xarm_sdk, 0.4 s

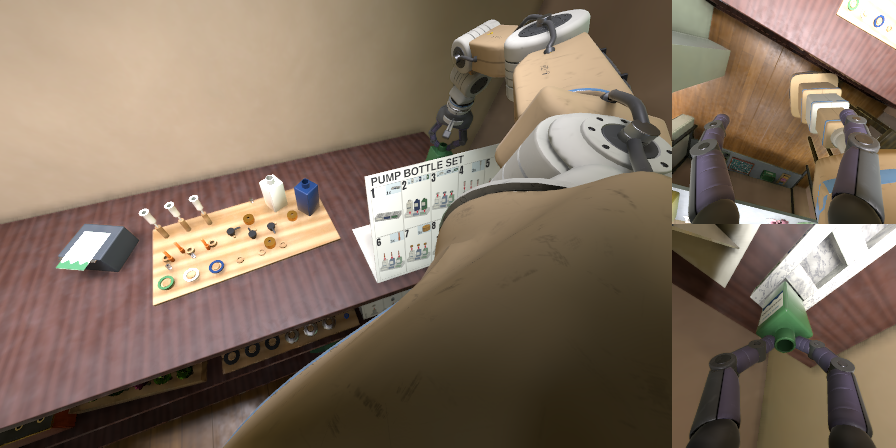R 265 -786 968, 6 -25 -97, 98 20 1, 18, tips 0 -17 145, 0 18 146. L 355 311 1280, 0 0 -100, 0 -100 0, 126, tips 0 75 146, 0 -74 147. Base. Head -48 53. Camera 65 -58 1467, 40 -44 -80, -74 -67 0
right.set_servo_cartesian([265.4, -786.2, 968.2, 179.4, 15.1, 101.6])
right.set_gripper_position(123)
right.move_thumb(0.0, -16.7, 145.2)
right.move_index(0.0, 18.2, 146.2)
left.set_servo_cartesian([354.8, 310.5, 1280.2, -180.0, 0.1, 0.1])
left.set_gripper_position(850)
left.move_thumb(0.0, 74.5, 146.0)
left.move_index(0.0, -74.0, 146.6)
base.move(0.0, 0.0, 0.0)
head.move(-48.1, 53.3)

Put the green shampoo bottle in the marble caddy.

right.set_servo_cartesian([265.7, -786.3, 958.2, 179.0, 14.8, 101.5])
right.set_gripper_position(23)
right.move_thumb(0.0, -2.2, 139.4)
right.move_index(0.0, -4.8, 136.2)
left.set_servo_cartesian([355.2, 310.8, 1280.0, -180.0, 0.1, 0.1])
base.move(0.1, 0.0, 0.0)
